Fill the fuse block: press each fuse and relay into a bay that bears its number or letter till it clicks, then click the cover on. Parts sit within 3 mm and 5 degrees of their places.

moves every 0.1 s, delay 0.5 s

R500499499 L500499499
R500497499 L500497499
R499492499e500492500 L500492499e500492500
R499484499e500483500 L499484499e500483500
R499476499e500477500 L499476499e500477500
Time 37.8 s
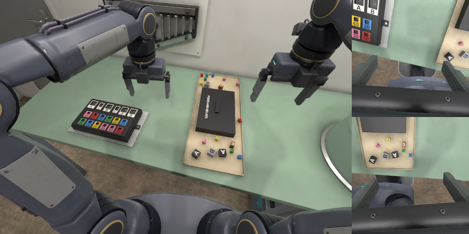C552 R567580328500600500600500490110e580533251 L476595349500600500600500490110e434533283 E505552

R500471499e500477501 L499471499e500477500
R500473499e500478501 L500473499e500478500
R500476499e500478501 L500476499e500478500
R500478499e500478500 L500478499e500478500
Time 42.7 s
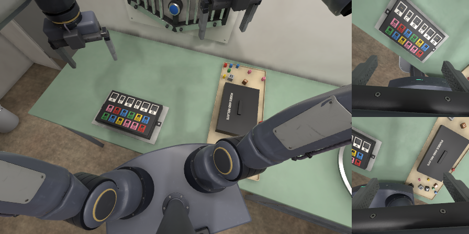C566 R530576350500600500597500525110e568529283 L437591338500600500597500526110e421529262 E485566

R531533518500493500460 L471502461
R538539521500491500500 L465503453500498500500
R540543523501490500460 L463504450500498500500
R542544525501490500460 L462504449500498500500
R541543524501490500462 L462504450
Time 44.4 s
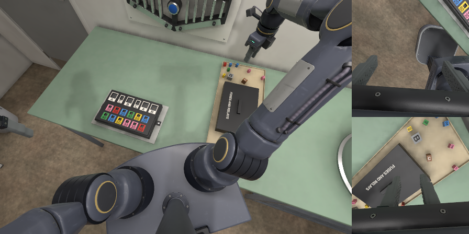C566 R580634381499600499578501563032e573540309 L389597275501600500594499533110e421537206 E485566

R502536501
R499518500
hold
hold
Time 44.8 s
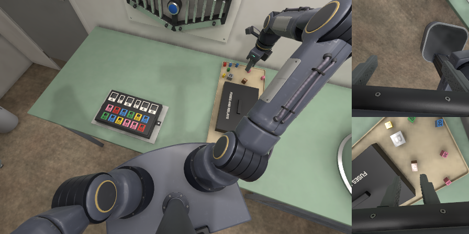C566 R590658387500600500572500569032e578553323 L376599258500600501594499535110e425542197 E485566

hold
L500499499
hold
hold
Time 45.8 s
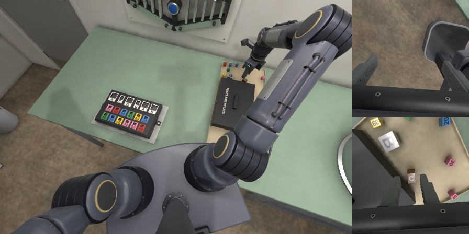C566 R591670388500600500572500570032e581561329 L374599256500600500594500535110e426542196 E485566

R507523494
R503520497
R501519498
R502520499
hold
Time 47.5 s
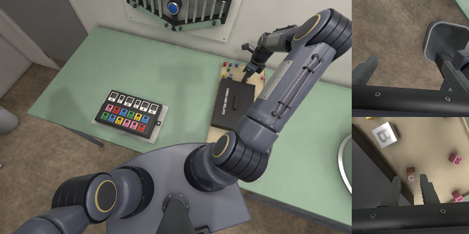C566 R593675386499600499572501570032e582564329 L374599256500600500594500535110e425542196 E485566

hold
hold
R500506498
R500513497
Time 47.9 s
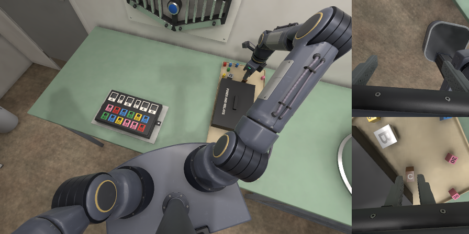C566 R593673387500600500572500570023e582562329 L374599256500600500594500535110e426542197 E485566

R501516497
R500515499
R500511499
R500506499
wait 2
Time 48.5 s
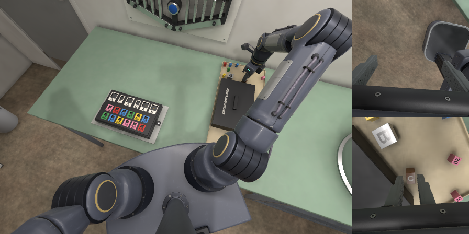C566 R593676386500600500572500570023e582564330 L374599256500600500594500535110e425542197 E485566

hold
R500500500500500500477
hold
hold
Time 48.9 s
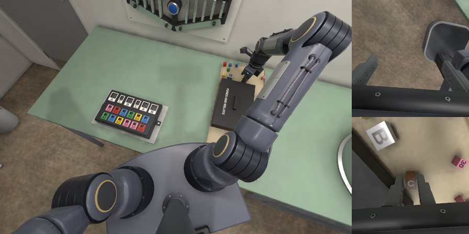C566 R593680386500600500572500570023e583567331 L374599256500600500594500535110e425542196 E485566

R500499499
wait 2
R500491499
R500476499
R494461498500501500500
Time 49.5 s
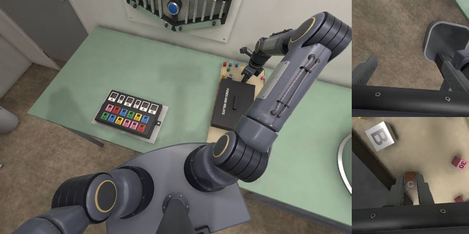C566 R593681387500600500572500570016e583567332 L374599256500600500594500535110e425542196 E485566

R486451495500503500500
R471456491500506500500
R453470486500510500500
R441487482499513500500
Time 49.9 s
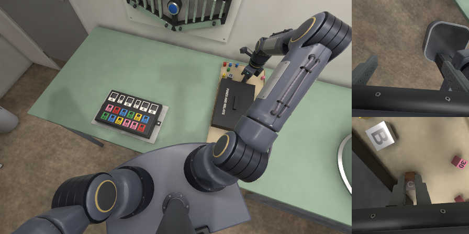C566 R593679386500600500572500570015e583566331 L374599256500600500594500535110e425542196 E485566

R436495481499514500500e477483494
R435499481500514500500
R436500481500514500500
R437499481500514501500
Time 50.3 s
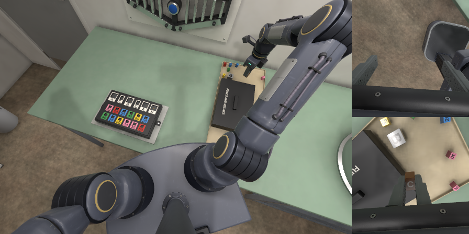C566 R587662385500600500575500567015e578554324 L374599256500600500594500535110e425542197 E485566

R436499481500515501500
R436499481500515500500
R437500481500514500500
R435500480500514500500
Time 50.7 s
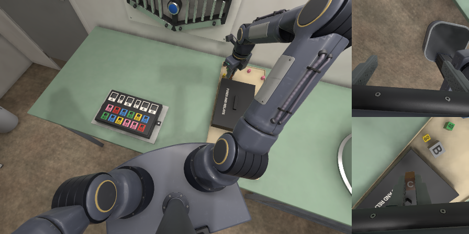C566 R562659378500600500586500551015e568546321 L374599256500600500594500535110e426542197 E485566

R437500481500514501500
R436500481500515501500
R437499481500515501500
R438499482500514500500
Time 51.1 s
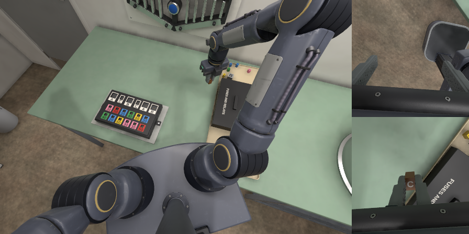C566 R536659370500600500594500533015e556542321 L374599256500600500594500535110e426542197 E485566

R438499481500514501500
R437499481500514501500
R436499481500514501500
R436500481500514500500
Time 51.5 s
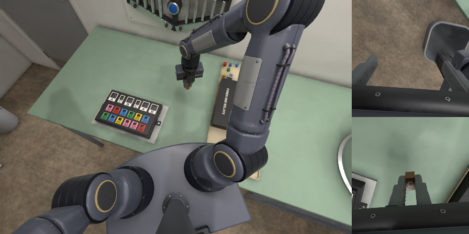C566 R509659362500600500599500513015e540541322 L374599256500600500594500535110e426542197 E485566

R439502482500514500500
R446505483500513501500
R462510488500509501500
R479510493500505501500
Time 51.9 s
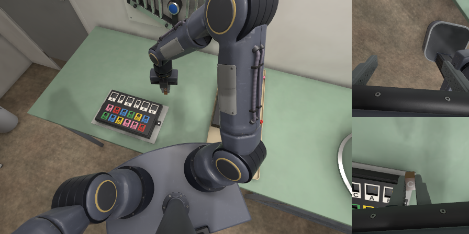C566 R483659355500600500600500493015e523542320 L374599256500600500594500535110e426542197 E485566

hold
R499500499
hold
hold
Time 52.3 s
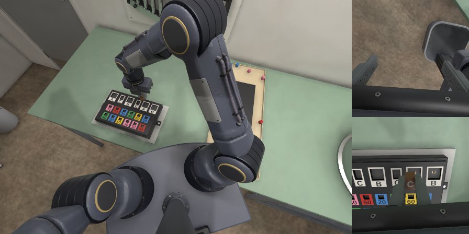C566 R458660348501600500596499473015e504547316 L374599256500600500594500535110e426542197 E485566

hold
R502500500
R503500500
R503499500
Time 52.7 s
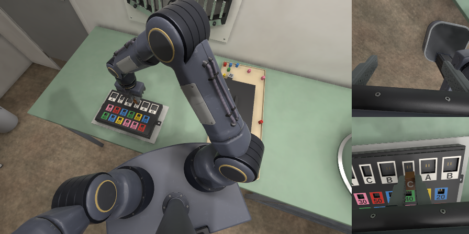C566 R452663346500600500595500469015e500550315 L374599256500600500594500535110e426542197 E485566

R502499500
hold
hold
R501504503500501500500
R500510506500502500500
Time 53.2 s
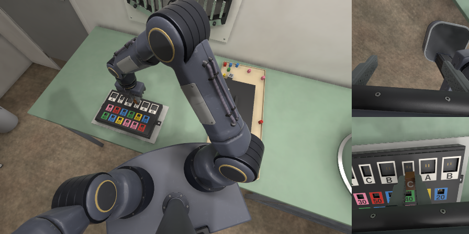C566 R452663346500600500595500469015e500550315 L374599256500600500594500535110e426542197 E485566

R500514506500502500500
R500513502
R501510500
R502507499
R501508499
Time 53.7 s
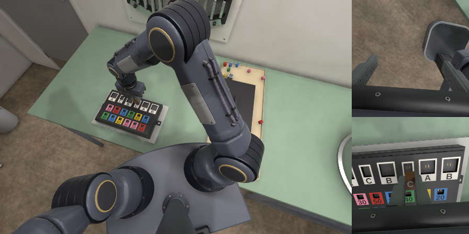C566 R452663347500600500595500469015e500550316 L374599256500600500594500535110e426542197 E485566

R502512499
R502516500
R502519500
R502518500
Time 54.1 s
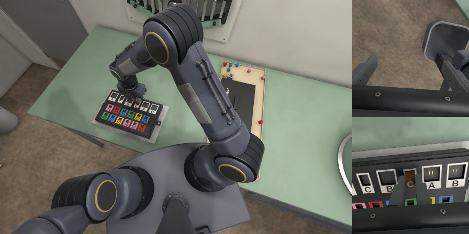C566 R452669348500600500594500467015e497554318 L374599256500600500594500535110e426542197 E485566

R502516500
R502508500
R502500500
R502498499
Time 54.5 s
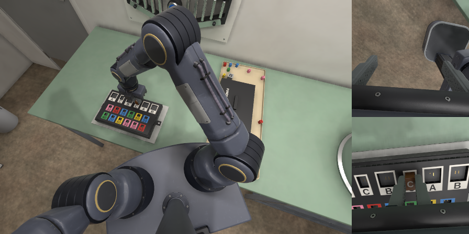C566 R451671349500600500594500467015e496555319 L374599256500600500594500535110e426542197 E485566

hold
hold
hold
R502498500500500500514
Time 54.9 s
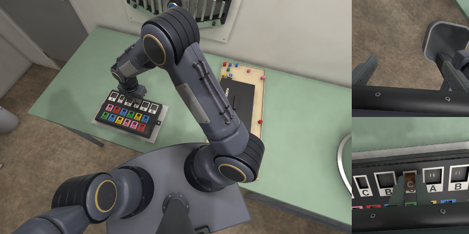C566 R451671349500600500595500467015e496555319 L374599256500600500594500535110e426542197 E485566

hold
hold
hold
R501497499
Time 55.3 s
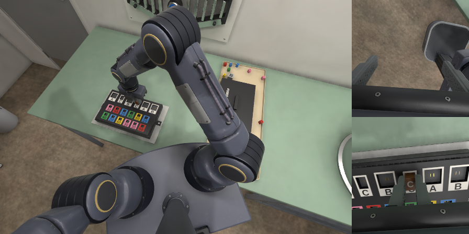C566 R452671348500600500594500467015e496555318 L374599256500600500594500535110e426542197 E485566

R500486499e507494499
R501474499
R507470503
R516474506500498500500
R532485514500497500500
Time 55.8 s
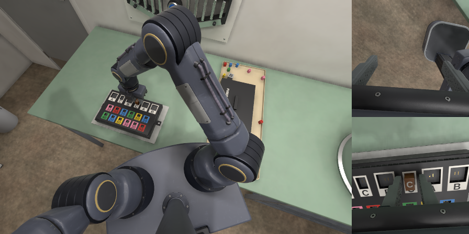C566 R452671348500600500594500467029e497555318 L374599256500600500594500535110e426542197 E485566

R547494522500496500500
R556501526500495500500
R558504527500494500500
R557506526500494500500
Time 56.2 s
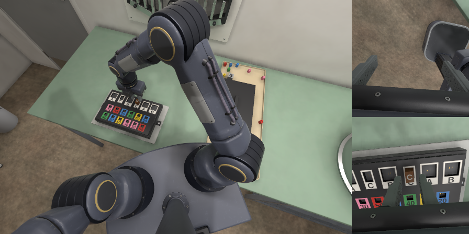C566 R453662349500600500594500467029e501550317 L374599256500600500594500535110e426542197 E485566

R557506526500494500500
R558506526500495500500
R558505527500495500500
R557506526500494499500
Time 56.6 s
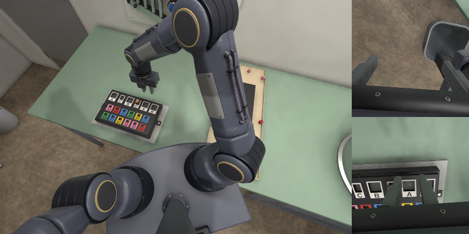C566 R469659357500600500596500473029e513546320 L374599256500600500594500535110e426542197 E485566

R557505526500494499500
R557506527500495500500
R557506527500495500500
R558506527501494500500
